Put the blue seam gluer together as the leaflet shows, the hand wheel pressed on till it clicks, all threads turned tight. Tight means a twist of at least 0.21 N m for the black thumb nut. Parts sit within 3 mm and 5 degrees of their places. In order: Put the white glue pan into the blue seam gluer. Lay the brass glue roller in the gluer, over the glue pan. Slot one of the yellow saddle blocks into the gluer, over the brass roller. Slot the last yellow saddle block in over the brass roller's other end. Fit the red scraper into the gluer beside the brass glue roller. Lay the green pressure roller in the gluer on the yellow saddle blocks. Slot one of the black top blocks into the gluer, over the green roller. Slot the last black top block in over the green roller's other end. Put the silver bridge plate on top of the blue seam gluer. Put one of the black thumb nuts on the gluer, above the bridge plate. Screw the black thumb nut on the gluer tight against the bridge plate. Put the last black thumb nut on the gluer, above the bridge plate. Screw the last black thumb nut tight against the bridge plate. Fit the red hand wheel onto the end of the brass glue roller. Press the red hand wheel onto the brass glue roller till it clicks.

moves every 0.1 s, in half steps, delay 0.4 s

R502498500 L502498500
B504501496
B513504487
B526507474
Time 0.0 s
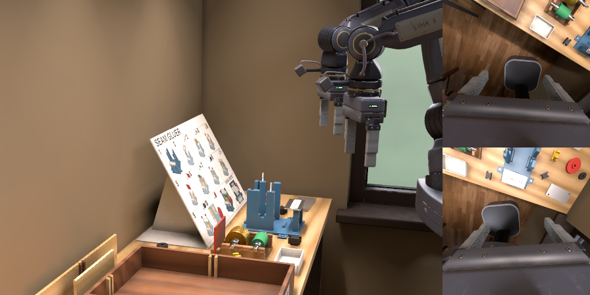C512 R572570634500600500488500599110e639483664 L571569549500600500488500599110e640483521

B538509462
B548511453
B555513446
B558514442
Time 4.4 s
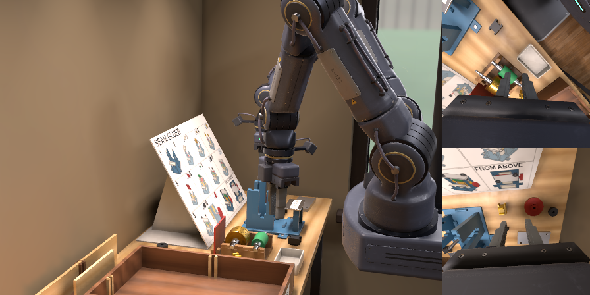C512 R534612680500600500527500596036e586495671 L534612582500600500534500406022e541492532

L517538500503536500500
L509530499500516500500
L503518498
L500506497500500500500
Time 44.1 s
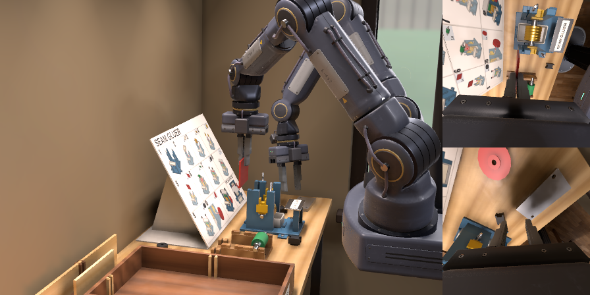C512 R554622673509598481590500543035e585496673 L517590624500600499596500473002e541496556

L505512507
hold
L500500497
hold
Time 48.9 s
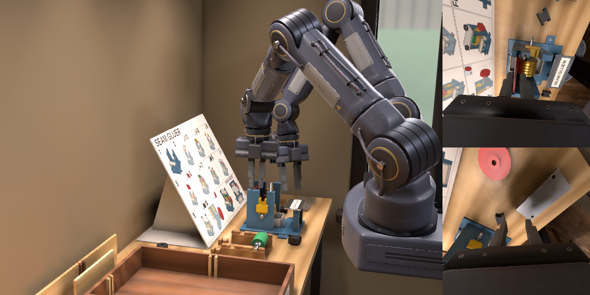C512 R554622673509598481590500543035e585496673 L526609638500600499597500477013e540507576

L547518410500434500540
L533522412502434499528
L513522415502436499500
L493524417500434500500
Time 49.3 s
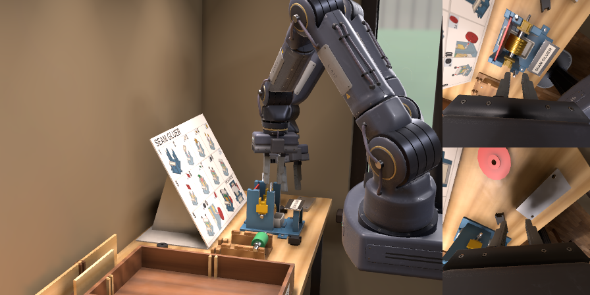C512 R554622673509598481590500543035e585496673 L537604623499600499599501516029e549495566

L468524424500436500500
L447526425500434500500
L434526431500440500500
L436530438500446500500
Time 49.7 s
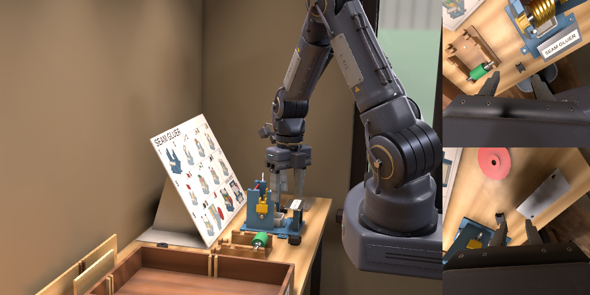C512 R554622673509598481590500543035e585496673 L542609604499600500579500561064e556488559

L452532456500462500500
L474532474500478500500
L491524491
hold
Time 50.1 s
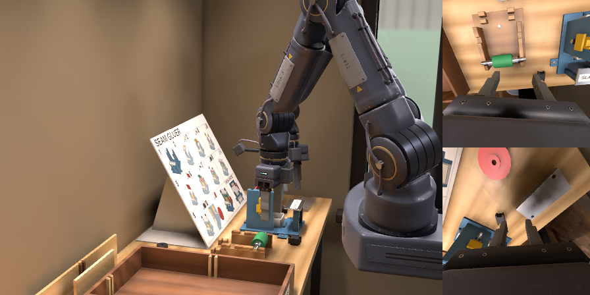C512 R554622673509598481590500543035e585496673 L530615588500600500542500591064e553488555

hold
L502498499
hold
L502502499
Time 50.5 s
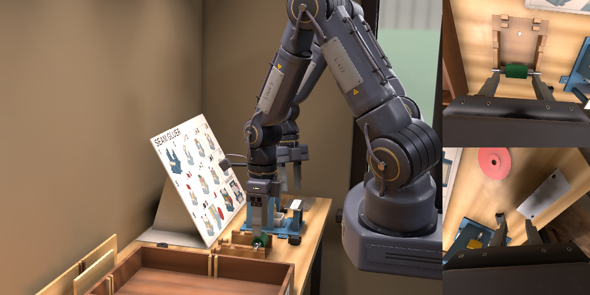C512 R554622673509598481590500543035e585496673 L525621584500600500528500596064e547492557

L502510499500498500500
L502516499
L502516499
L503512498
L502506499
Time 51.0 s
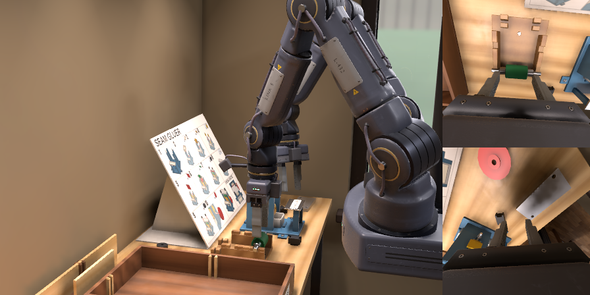C512 R554622673509598481590500543035e585496673 L525622584500600500528500596064e547492557

hold
hold
L500498497501500502460
L500498497501500502460
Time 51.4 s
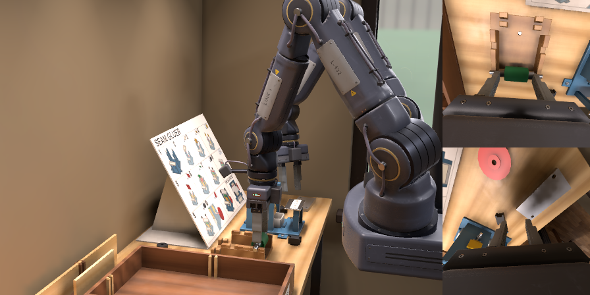C512 R554622673509598481590500543035e585496673 L525625584500600500527500596064e545494560

L502500499500500500460
L502500499500500500460
L502500499500500500490
L502500499500500500490
